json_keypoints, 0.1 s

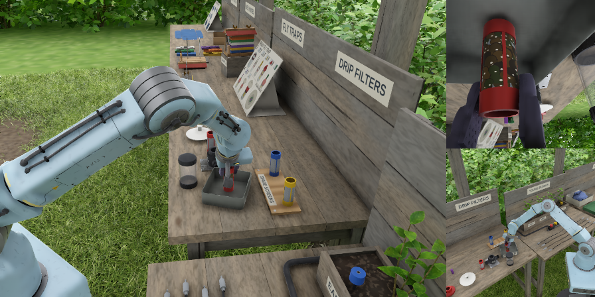R 671 -112 79, 26 32 -91, -79 62 0, 32. Camera -60 -641 669, 71 51 -49, 59 -81 1
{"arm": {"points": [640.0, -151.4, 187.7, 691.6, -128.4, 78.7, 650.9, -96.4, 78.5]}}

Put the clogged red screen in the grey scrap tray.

{"arm": {"points": [639.6, -151.5, 178.9, 679.2, -118.6, 70.0, 663.5, -106.2, 69.9]}}
